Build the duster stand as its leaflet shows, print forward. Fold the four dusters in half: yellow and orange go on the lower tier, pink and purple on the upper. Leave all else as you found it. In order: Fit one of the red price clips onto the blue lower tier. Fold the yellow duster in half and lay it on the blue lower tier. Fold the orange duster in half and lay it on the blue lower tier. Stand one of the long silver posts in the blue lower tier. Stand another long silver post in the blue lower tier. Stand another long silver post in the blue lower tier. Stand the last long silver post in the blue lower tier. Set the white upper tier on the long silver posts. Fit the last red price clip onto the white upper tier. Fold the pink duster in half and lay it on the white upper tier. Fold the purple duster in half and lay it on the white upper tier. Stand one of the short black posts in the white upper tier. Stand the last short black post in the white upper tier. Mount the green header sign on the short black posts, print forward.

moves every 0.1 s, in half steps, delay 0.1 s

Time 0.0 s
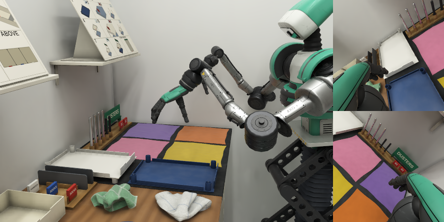C514 R535578658500600500400500507096t515488623i521606624m504606625r487607622l472604602e618587669 L503581550499600500600501494096t515512623i521394624m504394625r487393622l472396602e568572484

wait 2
Ri501500500r500489501l500498501
Ri502500500m501500500r500458494l502476507
Ri502500500m502500500r502437467l506446496
Rm502500500r503450448l507439468
Rl505462455
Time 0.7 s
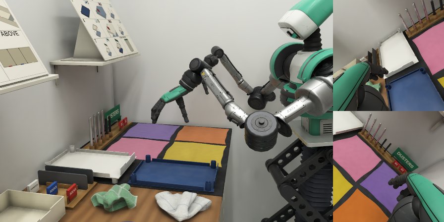C514 R535578658500600500400500507096t515488623i523605624m505606625r488562613l474576609e618587669 L503581550499600500600501494096t515512623i521394624m504394625r487393622l472396602e568572484

Rl501489465
Rl500500486
Rr500500495l501500495
Rl501501496 B502500506
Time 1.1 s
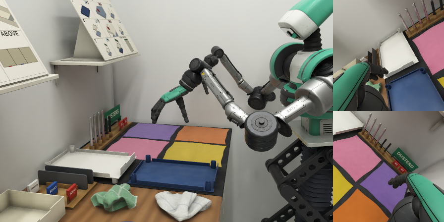C514 R535578658500600500400500507096t515488623i523606624m506606625r490540571l478538563e618587669 L503581550499600500600501494096t515512623i521394624m504394625r487393622l472396602e568572484

Rr500501497l500501497 B506500521
B511501540
B514502553
B515502556
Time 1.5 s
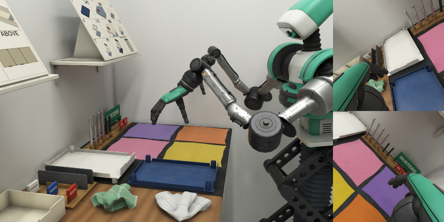C514 R528577653500600499400500501096t515488623i523606624m506606625r490540566l479539560e610587667 L502580543499600500600501499096t515512623i521394624m504394625r487393622l472396602e571572480

B513502549
B509501533
B504500514
L505496503
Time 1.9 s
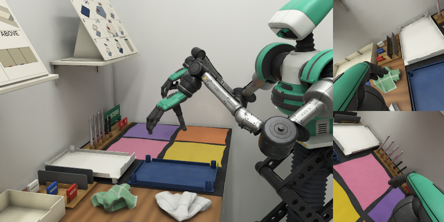C514 R510578634501600500401501488096t515488623i523606624m506606625r490540566l479539560e590587661 L500581522500600500599500513096t515512623i521394624m504394625r487393622l472396602e577572471

hold
hold
hold
R493502502500502500500t500501500i500499500m500499500 L500498492500502500500
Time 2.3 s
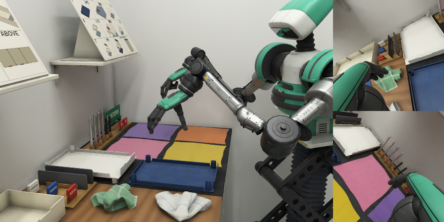C514 R511578635500600500401500487096t515488623i523606624m506606625r490540566l479539560e590587661 L500581523499600500599501513096t515512623i521394624m504394625r487393622l472396602e577572471

R489504510499502502500t500503501i500497501m500497500 L502494484500506500500
R484506514501504504500t500505501i500496501r500500499 L504488476500510500500
R478508519501506504500t500515503i500489502m500492500r500500497l500501498 L504486468500514500500
R471512523501510504500t500503500i501497500m500496500r500499500l501500500 L505482458500516500500
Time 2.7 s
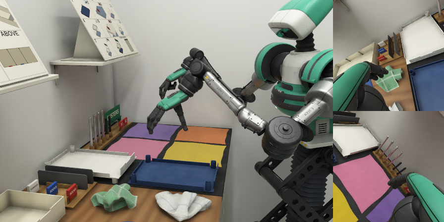C514 R508578636499600500401499489096t515491624i523603625m506604625r490541566l479539560e590588661 L501580519499600500600501509096t515512623i521394624m504394625r487393622l472396602e579572468

R466512528500510506500t500508501i500497500m500496500r499500500l501500500 L506480448500520500500
R458516532500512508500t501521501i500491501m500490500r500500498l500500499 L508474440502524501500
R455518538500514508500t500502500i500496500m500495500r500500501l500500501 L509472434502526501500
R452520539502514509500t500497498i500498499m500495500r500500501l500500501 L508470430500526500500
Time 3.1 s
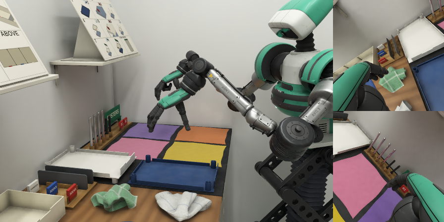C514 R501581642495600500400495496077t515504626i523595626m506596625r490540565l479539559e590588661 L502576509499600500600501495096t515512623i521394624m504394625r487393622l472396602e583570461

R452520541502514509500t500493498i500498499m500495500 L508472430501528498500
R450520539502514509500t500499499 L508470430501528498500
R450520539501514511500t500504500i500494500m500495500 L508470430500528500500
R450518539501514511500t500505500m500495500 L508470430500526500500
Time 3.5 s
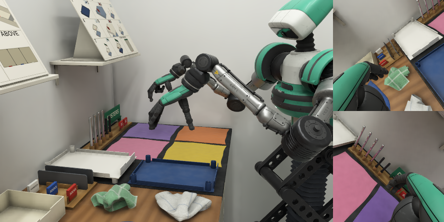C514 R491586650490599501401490506072t515503624i523590625m506589625r490540566l479539560e588587660 L504570495500600500597500475096t515512623i521394624m504394625r487393622l472396602e589567454

R452520539502514509500t500507500i500494500m500495500 L508472430500526500500
R457518536502512509500i500495500m500495500 L507474436500524500500
R462514533500510508500t500506500i500495500m500495500 L506478446500522500500
R468512527500510506500i500495500m500495500 L506480454500518500500
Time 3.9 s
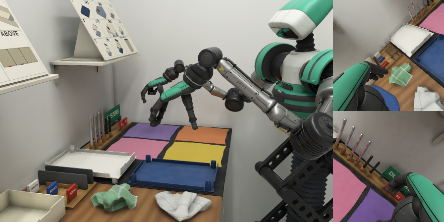C514 R481590658484599503403484515059t515509624i523583625m506583625r490540566l479539560e585587659 L506564481500600500591500458096t515512623i521394624m504394625r487393622l472396602e593564449

R473510522500508506500t500504500i500495500m500495500 L506482462500516500500
R482508514501506504500t500504500i500495500m500495500 L503488472500512500500
R487504511501504504500t500504500 L503492480500508500500
R492502506t500504500
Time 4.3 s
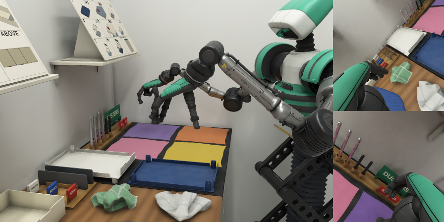C514 R475592663481598504404480521048t515514624i523577625m506577625r490540566l479539560e583587657 L507561473500600500585500447096t515512623i521394624m504394625r487393622l472396602e593561448

Rt500509499i500495499m500495499r500500499l500500499 L501498496
Rt500501500i500499500m501500500r500500501l501500500
Rt500499500r500500501
Rl500500501
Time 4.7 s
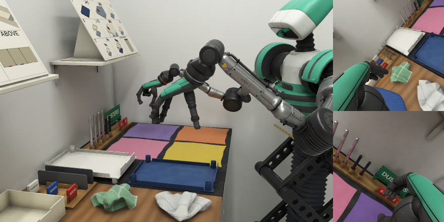C514 R474593664479598505405479521037t515521624i523573625m506573625r490540566l479539559e583587657 L507560472500600500584500446096t515512623i521394624m504394625r487393622l472396602e593561447

Rm500501500
R502498501
Rr500500499
hold
R500498500
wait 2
R500498500 L500502500
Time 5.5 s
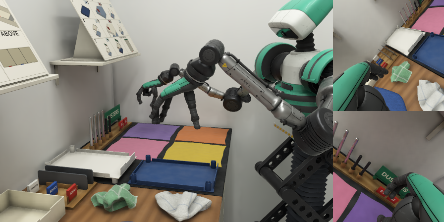C514 R474592664479598505405479521042t515518624i523574625m507575625r490540566l478539560e583586657 L507560472500600500584500446096t515512623i521394624m504394625r487393622l472396602e593561447

Re496506501 L500508500e498508501
R502496501e491512502 L500518500501500498500e494520500
Re488520505 L500526500e491532502
Re486524507 L498530499e492538500
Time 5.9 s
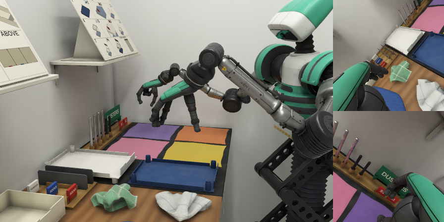C514 R474592664479598505405479521042t515518624i523574625m507575625r490540566l478539560e582588657 L507563472501600501584500446096t515512623i521394624m504394625r487393622l472396602e593563447

Re481526507 L498536499e492544500
Re480530507 L500538500e490548497
Re479530509 L500540500e490550497
Re479530509 L500538500e490550497
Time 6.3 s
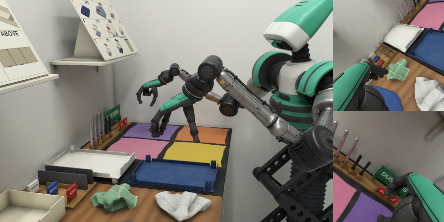C514 R474592664479598505405479521042t515518624i523574625m507575625r490540566l478539560e579593659 L507571471501600501584500446096t515512623i521394624m504394625r487393622l472396602e591572447

R500498500e480528507 L500534500e490546497
Re482526506 L502532501e493542496
R502500501e484520506 L502526501e493534496
Re486516505 L502518501e494526498
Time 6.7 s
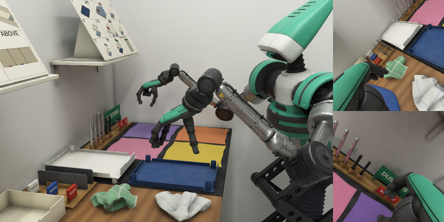C514 R474592664479598505405479521042t515518624i523574625m507575625r490540566l478539560e575599660 L507579472500600501584500446096t515512623i521394624m504394625r487393622l472396602e590582446

L502508501e496516499
Le498506499
L502498501
hold
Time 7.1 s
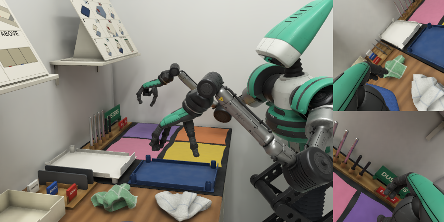C514 R474592664479598505405479521042t515518624i523574625m507575625r490540566l478539560e573602661 L507580472500600501584500446096t515512623i521394624m504394625r487393622l472396602e589585446

hold
hold
R488504505t500501500
R476508512
R461510521501502498500t500505500i500497500m500498500l501500499
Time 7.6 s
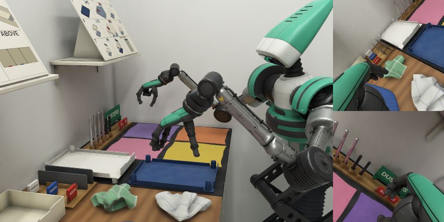C514 R473592664479598505405479521041t515518624i523574625m507575625r490540566l478539560e573601661 L507580472500600501584500446096t515512623i521394624m504394625r487393622l472396602e589585446

R450514526t500502500i500498500
R433516534t500506499i500497499m500497499
R423520540t501513497i500493498m499493498r500500497l500500498
R416520542t500502500i500499500m500499500r500500501l500500501
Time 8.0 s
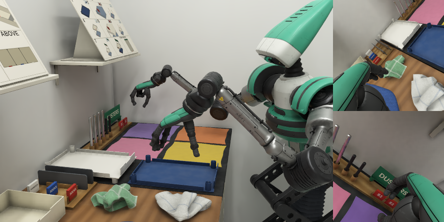C514 R463595669481598505404480522035t515522624i523572625m507573625r490540566l479539559e567597659 L507580472500600501584500446096t515512623i521394624m504394625r487393622l472396602e589585446

R418520542501502502500t500506499i500496500m500496500r500500499l500500499
R428518537t499497501i500502501m500501501r500500502l500500501
R440514532t499496501i500502501m500501501
R454510525i500502501m500501501
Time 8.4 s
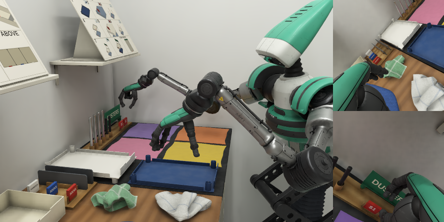C514 R447600677481598505405480523024t516529623i523568625m506569625r490540565l479539559e556587653 L507580472501600500584500446096t515512623i521394624m504394625r487393622l472396602e589585446

R466506518
R481504507
R493500502
R499500502500502500500
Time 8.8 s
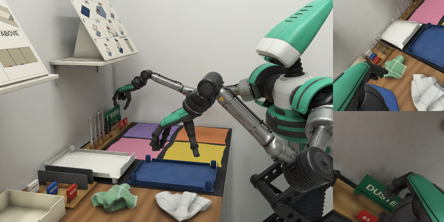C514 R439602681481598505405480523031t515524624i523570626m506570626r490540566l479539559e550577649 L507580472501600501584500446096t515512623i521394624m504394625r487393622l472396602e589585446

hold
hold
R500502500 L500502500
R500514500e498518499 L500514500e498516499
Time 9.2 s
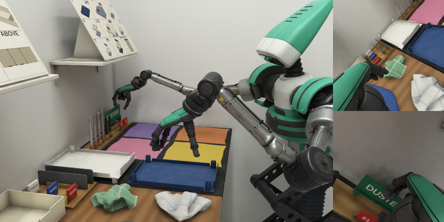C514 R439602681481598505405480524031t515524624i523570626m506570626r490540566l479539559e550577649 L507580472501600501584500446096t515512623i521394624m504394625r487393622l472396602e589585446

R500536500e496544501 L498532499e494536498
R499556498501500498500e494568500 L498552499e493552496
R496558499e493574502 L496556499e493556494
R498548499e493572504 L498550499e492554492
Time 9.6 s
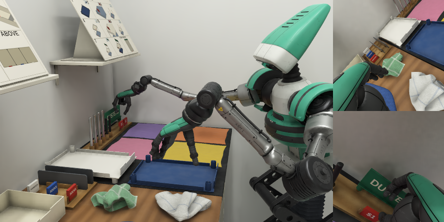C514 R439610681481598505405481523031t515524624i523570626m506570626r490540566l479539559e549585649 L507588472501600500584500446096t515512623i521394624m504394625r487393622l472396602e588592446

R502536501e494570507 L502538501500500500500e489550493
R504522501e492564506 L506524502e486544492
R504504501499500502500e492544506 L506506502499500502500e488528493
Re495518503
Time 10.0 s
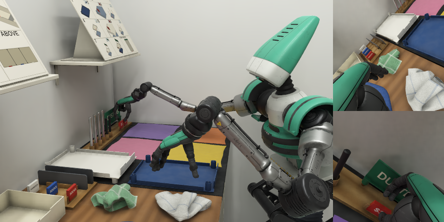C514 R439618681481598505405480524031t515524624i523570626m506570626r490540566l479539559e548600650 L507596472501600500584500446096t515512623i521394624m504394625r487393622l472396602e586602444

R502490501 L502492499
hold
hold
R498508499
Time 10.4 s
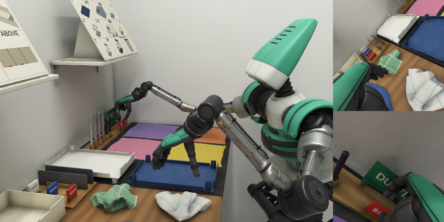C514 R439616681480598505405480524031t515524624i523570626m506570626r490540566l479539559e547602650 L507595472500600500584500446096t515512623i521394624m504394625r487393622l472396602e586603444

R496510501500498500500
R495512503
R495514503
R498518501
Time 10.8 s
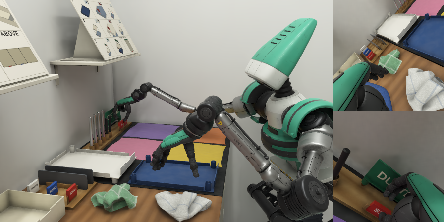C514 R438618682480598505405480523031t515524624i523570626m506570626r490540566l479539559e547602650 L507595472500600500584500446096t515512623i521394624m504394625r487393622l472396602e586604444

R500518500
R500518500
R500518500
R500516500
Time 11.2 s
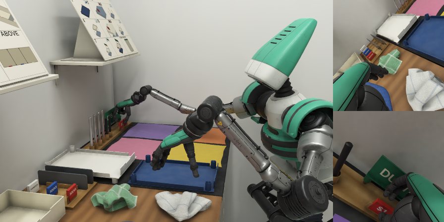C514 R438622682480598505405480523031t515524624i523570626m506570626r490540566l479539559e547603650 L507595472500600500584500446096t515512623i521394624m504394625r487393622l472396602e586604444

R500512500
hold
hold
hold
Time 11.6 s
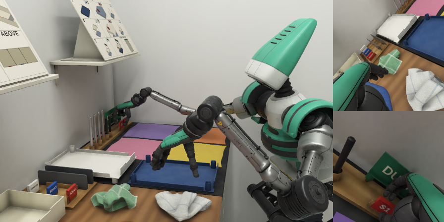C514 R438624682480598505405480523031t515524624i523570626m506570626r490540566l479539559e548604650 L507595472500600500584500446096t515512623i521394624m504394625r487393622l472396602e586604444

Rt500505500i500494500m500494500
R502500501
Rt500505500i500493499m500494499
Rt500504500i500493499m500494499
Rt500503500m500495500
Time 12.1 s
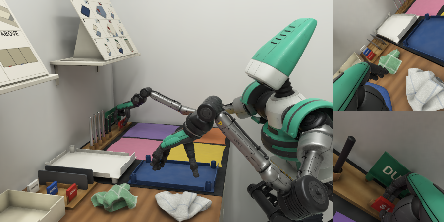C514 R438624682480598505405480523019t515529624i523563625m506563625r490540566l479539559e548604650 L507595472500600500584500446096t515512623i521394624m504394625r487393622l472396602e586604444

Rt500503500i500496500m500496500
Rt500504500i500496500m500496500
Rt500504500m500495500
Rt500504500i500496500
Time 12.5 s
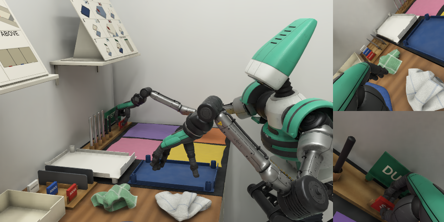C514 R438624682480598505405480523009t515533624i523557625m506558625r490540566l479539559e548604650 L507595472500600500584500446096t515512623i521394624m504394625r487393622l472396602e586604444

Rt500499500i500496500m500495500
Rt500501500i500501500m500499500
R500500500t501508498i499498499m500497498r500500499l500500499
Rt501516495i499495498m499495497r500500497l501500497
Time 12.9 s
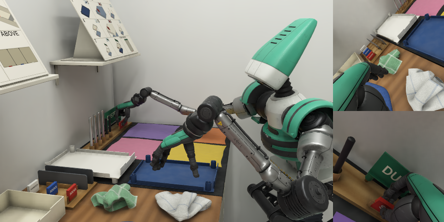C514 R438624682480598505405480523007t515533625i524556625m506555626r490540566l479539559e548604650 L507595472500600500584500446096t515512623i521394624m504394625r487393622l472396602e586604444

Rt502518494i499492497m499492496
Rr500500497
Rt502517494i498492497m500491496r500500497l501500498
Rl501500498
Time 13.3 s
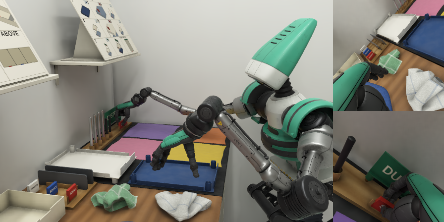C514 R438624682480598505405480523004t515536624i524555625m506555625r490540563l479539557e548604650 L507595472500600500584500446096t515512623i521394624m504394625r487393622l472396602e586604444

Rr500500497l500500498
Rr500500497l500500498
R500494500
R500486500r500501498l500501498
R502476501
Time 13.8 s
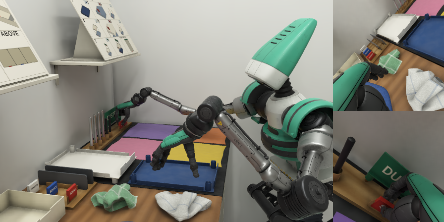C514 R438624682480598505405480523004t515536624i523555625m507555625r490540559l479539553e548604650 L507595472500600500584500446096t515512623i521394624m504394625r487393622l472396602e586604444

R502468501
R502462499r499501499l500501499
R507458496
R520454487
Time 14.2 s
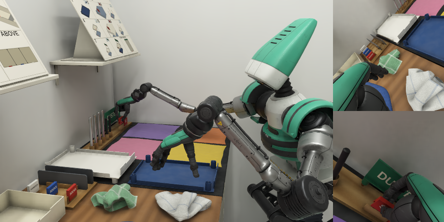C514 R438617681480598505405480523004t515536624i523555625m507555625r490541557l478541552e547602650 L507595472500600500584500446096t515512623i521394624m504394625r487393622l472396602e586604444

R536458474r500501499l500501499
R545466464
R548472461
R546476460i499493497r500502499
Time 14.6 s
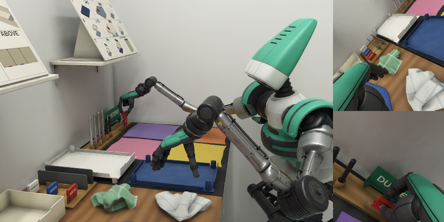C514 R446609676480598505405479523004t515536624i523555625m507555625r490542556l478542551e550605652 L507595472500600500584500446096t515512623i521394624m504394625r487393622l472396602e586604444

R546480459
R547482455
R548484451
R547484448
